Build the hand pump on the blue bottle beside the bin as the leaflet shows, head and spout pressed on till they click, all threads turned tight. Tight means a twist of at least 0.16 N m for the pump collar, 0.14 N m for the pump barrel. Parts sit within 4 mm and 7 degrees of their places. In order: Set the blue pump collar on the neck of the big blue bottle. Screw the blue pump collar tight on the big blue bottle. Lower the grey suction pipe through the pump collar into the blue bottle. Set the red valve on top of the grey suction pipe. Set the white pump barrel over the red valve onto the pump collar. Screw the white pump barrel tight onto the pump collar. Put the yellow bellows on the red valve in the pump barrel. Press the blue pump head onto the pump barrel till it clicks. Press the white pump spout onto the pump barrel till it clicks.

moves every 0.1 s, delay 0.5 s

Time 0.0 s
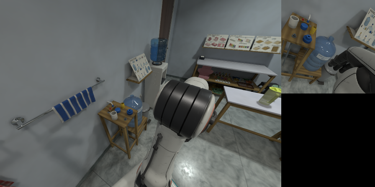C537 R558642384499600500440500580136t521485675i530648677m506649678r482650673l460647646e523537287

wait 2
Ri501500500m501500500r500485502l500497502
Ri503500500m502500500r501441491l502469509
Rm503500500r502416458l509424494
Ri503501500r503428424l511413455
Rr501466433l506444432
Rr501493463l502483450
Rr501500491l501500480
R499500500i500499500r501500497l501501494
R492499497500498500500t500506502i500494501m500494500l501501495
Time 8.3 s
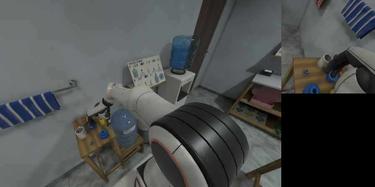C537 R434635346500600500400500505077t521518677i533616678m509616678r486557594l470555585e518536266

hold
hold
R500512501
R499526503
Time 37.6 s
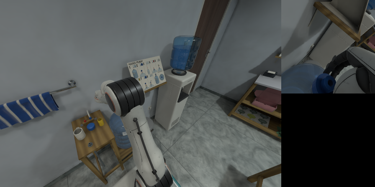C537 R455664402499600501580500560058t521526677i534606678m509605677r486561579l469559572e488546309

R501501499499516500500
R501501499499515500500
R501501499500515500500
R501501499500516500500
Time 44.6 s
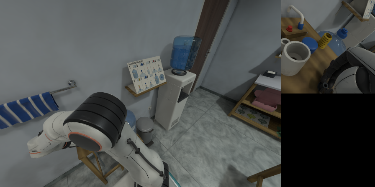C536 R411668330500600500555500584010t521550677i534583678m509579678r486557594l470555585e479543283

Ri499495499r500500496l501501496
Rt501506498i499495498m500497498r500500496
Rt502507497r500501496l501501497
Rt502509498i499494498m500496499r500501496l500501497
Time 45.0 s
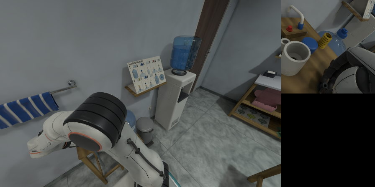C536 R411668330500600500555500584008t521551677i534582678m509578678r486557593l470555583e479543283

Rt502509498r499501496l500501497
Rm500497499r499501496l500501497
R501499501i498493498l500501497
Rt501509497r500502498l500501498
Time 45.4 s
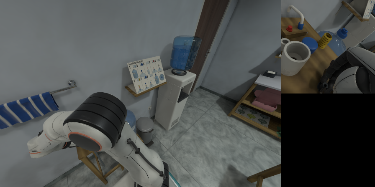C536 R411668330500600500555500584007t521551677i534582678m509577677r486557587l470556578e479543283

Rr500502498l500501499
Rt502510497
Rr499502498
hold
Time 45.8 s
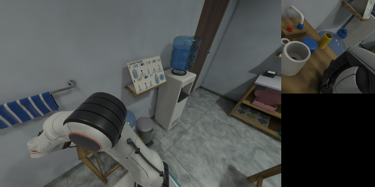C536 R411668330500600500555500584006t521551677i534582678m509576677r486558583l470558575e479543283

R502497501t502511497i499492497
R502492501
R501484500
R500475500
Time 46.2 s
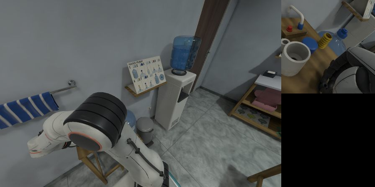C536 R411668330500600500555500584006t521551676i534582678m509576677r486560580l469559572e479543283

R501464500
R501454500
R501447500
R501442500500499500500
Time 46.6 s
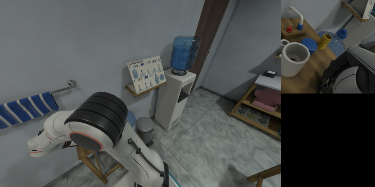C536 R412667330500600500555500584006t521552676i534582678m509576677r485561579l469559572e480543283

R501438500500497500500
R501438500500495500500
R500438500500493499500
R501438500500490499500
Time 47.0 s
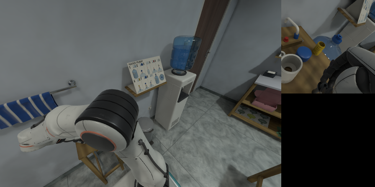C536 R412652330500600500555500584006t521552676i534582678m509576677r485561579l469559572e487540282

R501437501500487500500
R501436501500484500500
R501436500500483500500
R501437500500482500500
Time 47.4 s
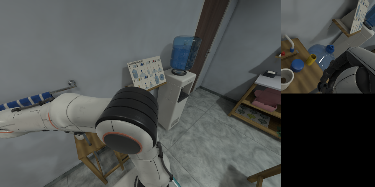C536 R412626330499600500551500586006t521552676i534582678m509576677r485561579l469559572e498537279

R501438501500482500500
R501438501500483500500
R501437501500483500500
R501437502500482500500t503512497i498491498m499498500
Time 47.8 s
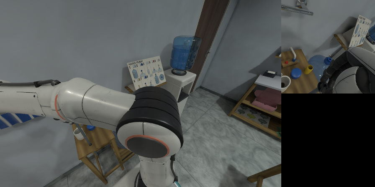C536 R411599330500600500534500594006t521552676i534582678m509576677r485561579l469559572e507536278

R504442507500483500500
R509450514500486501500
R515458523499489501500
R520468533500492500500t503510497i497490496
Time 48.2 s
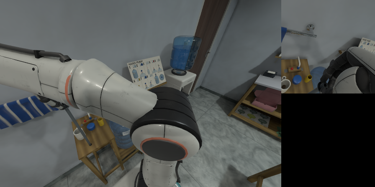C536 R412568330500600500505500600006t521552676i534582678m509576677r485561579l469559572e511536277

R524479542500495500500
R529488548
R532493553501499501500
R533495554501500501500
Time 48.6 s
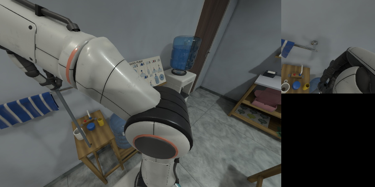C536 R413546333500600500483500599005t522553676i535582679m508576678r485561579l469559572e509536278

R534496555
R533497555
R532497554
R532496553t502511497m501500500
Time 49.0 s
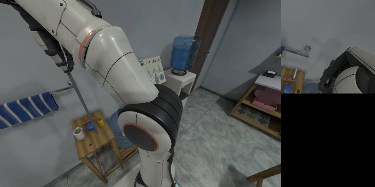C536 R425536353501600499474501597005t522552677i534582679m508575678r485561579l469559572e507536281

R529498549
R527501545
R522503536
R517503526
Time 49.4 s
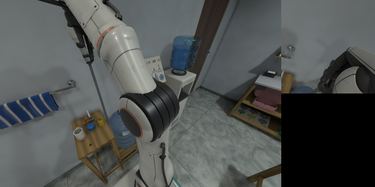C537 R437534374500600499474501596005t522552677i534582679m508575678r485561579l469559572e505537287

R511504517
R506504509
R503503504
hold
